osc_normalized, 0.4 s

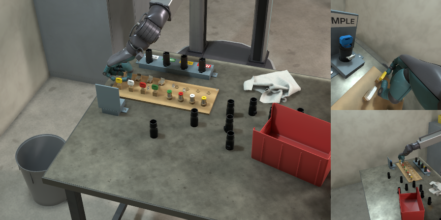R 872 -193 21, 14 2 -99, 17 -99 0, 5, tips 17 30 104, 18 65 105, 6 37 87, -8 31 78, -18 32 70. Base. Camera 2237 465 1192, -71 -25 -66, -31 95 -3

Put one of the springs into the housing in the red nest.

[0.000, 0.003, -0.045, 0.000, 0.000, 0.000, 0.88, 0.000, 0.000, 0.000, 0.000, 0.000, 0.000, 0.000, 0.000, 0.000, 0.000, 0.000, 0.000, 0.000, 0.000, 0.000, 0.000, 0.000, 0.000]
